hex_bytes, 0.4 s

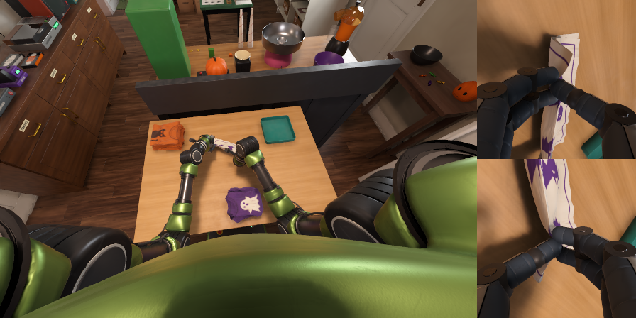R 12 780 411, 2 80 60, 39 -55 73, 0, tips 0 -4 141, 12 4 143, -12 5 144. L -148 780 473, 16 86 48, 31 -50 81, 0, tips 0 3 141, 12 -7 144, -12 -4 144. Base. Camera 862, 0 90 44, 100 0 0

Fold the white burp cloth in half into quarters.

7C860E84488378A7A9FFF8008008008008008008008008007FD60F87A8518117C4FFF800800800800800800800800800800800800
